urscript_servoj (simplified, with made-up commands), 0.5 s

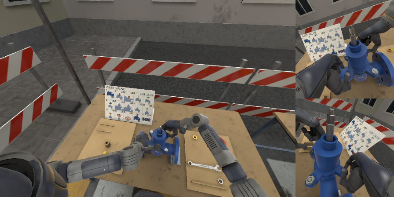R joints 35 34 -63 73 65 -68 -30, 476 -49 899, -27 20 -94, 60 80 0, 4, tips 19 34 107, 18 61 109, 7 45 63, -10 42 56, -22 42 51. L joints 66 35 -127 116 -9 -72 95, 378 52 925, 9 -33 -94, -96 -26 -1, 13, tips 18 -27 107, 17 -67 107, 6 -43 74, -10 -40 66, -22 -39 59. Torso joints 700. Base. Camera 114 13 1565, 70 12 -70, 17 -99 0
right: servoj([0.6126, 0.6002, -1.0931, 1.2816, 1.1400, -1.1832, -0.5221])
right: rq_move(244)
right: set_thumb([0.019, 0.034, 0.107])
right: set_index([0.018, 0.061, 0.109])
right: set_middle([0.007, 0.045, 0.063])
right: set_ring([-0.010, 0.042, 0.056])
right: set_little([-0.022, 0.042, 0.051])
left: servoj([1.1477, 0.6187, -2.2146, 2.0243, -0.1628, -1.2598, 1.6626])
left: rq_move(220)
left: set_thumb([0.018, -0.027, 0.107])
left: set_index([0.017, -0.067, 0.107])
left: set_middle([0.006, -0.043, 0.074])
left: set_ring([-0.010, -0.040, 0.066])
left: set_little([-0.022, -0.039, 0.059])
set_torso([0.700])
set_base([0.000, 0.000, 0.0000])

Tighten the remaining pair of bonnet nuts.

right: servoj([0.7209, 0.4654, -1.1385, 1.4421, 0.8933, -1.0841, -0.2139])
right: rq_move(255)
right: set_thumb([0.022, 0.063, 0.084])
right: set_index([0.026, 0.030, 0.082])
right: set_ring([-0.010, 0.043, 0.056])
right: set_little([-0.021, 0.041, 0.051])
left: servoj([1.1485, 0.6194, -2.2148, 2.0243, -0.1622, -1.2587, 1.6628])
left: rq_move(219)
left: set_ring([-0.010, -0.040, 0.065])
set_base([0.000, 0.000, 0.0003])
